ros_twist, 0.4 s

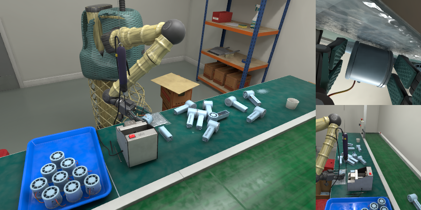R 416 -598 36, 92 -17 -35, 18 98 0, 70. Camera 721 -1447 672, -22 82 -52, 96 28 2

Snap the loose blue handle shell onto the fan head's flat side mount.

twist: {linear: {x: 0.000, y: 0.001, z: 0.001}, angular: {x: 0.00, y: 0.00, z: 0.00}}
gripper: {position: 0.090}
